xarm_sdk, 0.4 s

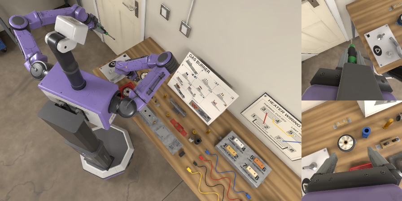R 422 -143 106, 44 -37 -82, -63 -77 1, 94. L 602 239 211, 40 -42 -82, -85 -50 -15, 25. Base. Camera -275 -451 1250, 44 13 -89, 40 -92 7
right.set_servo_cartesian([422.1, -143.1, 105.6, 179.4, -35.1, -39.0])
right.set_gripper_position(848)
left.set_servo_cartesian([602.1, 239.2, 211.3, -169.2, -33.9, -65.6])
left.set_gripper_position(226)
base.move(0.0, 0.0, 0.0)

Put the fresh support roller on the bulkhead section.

right.set_servo_cartesian([442.2, -147.3, 104.3, 179.7, -34.8, -21.1])
left.set_servo_cartesian([601.9, 239.3, 211.6, -169.2, -33.9, -65.6])
left.set_gripper_position(81)
base.move(-0.1, 0.0, 0.0)
